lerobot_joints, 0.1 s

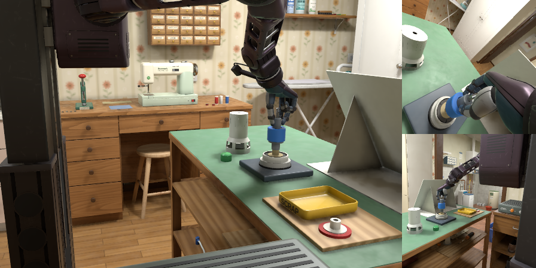R joints 98 38 -126 113 41 -41 77, 497 -69 140, 0 1 -100, 89 45 0, 17, tips 13 24 105, 20 54 106, 5 53 106, -8 33 55, -18 33 50. Torso joints 771. Base. Camera 93 -977 334, 21 95 -23, 98 -21 0
{"j1.pos": 98.3, "j2.pos": 37.5, "j3.pos": -125.5, "j4.pos": 112.7, "j5.pos": 41.2, "j6.pos": -40.9, "j7.pos": 76.6, "grip.pos": 21, "thumb_x.pos": 12.9, "thumb_y.pos": 23.5, "thumb_z.pos": 104.7, "index_x.pos": 20.1, "index_y.pos": 53.6, "index_z.pos": 106.0, "middle_x.pos": 5.3, "middle_y.pos": 52.9, "middle_z.pos": 105.7, "ring_x.pos": -8.3, "ring_y.pos": 33.4, "ring_z.pos": 55.2, "little_x.pos": -17.9, "little_y.pos": 33.0, "little_z.pos": 50.1, "t1.pos": 770.9, "forward.pos": 0.0, "left.pos": 0.0, "turn_left.pos": 0.0}

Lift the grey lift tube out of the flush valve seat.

{"j1.pos": 98.4, "j2.pos": 37.6, "j3.pos": -125.6, "j4.pos": 112.8, "j5.pos": 41.2, "j6.pos": -40.9, "j7.pos": 76.6, "grip.pos": 1, "thumb_x.pos": 13.8, "thumb_y.pos": 33.3, "thumb_z.pos": 101.9, "index_x.pos": 19.3, "index_y.pos": 46.9, "index_z.pos": 103.3, "middle_x.pos": 5.3, "middle_y.pos": 48.5, "middle_z.pos": 103.3, "ring_x.pos": -8.3, "ring_y.pos": 34.4, "ring_z.pos": 54.2, "little_x.pos": -17.9, "little_y.pos": 32.9, "little_z.pos": 48.1, "t1.pos": 770.9, "forward.pos": -0.1, "left.pos": 0.1, "turn_left.pos": 0.0}
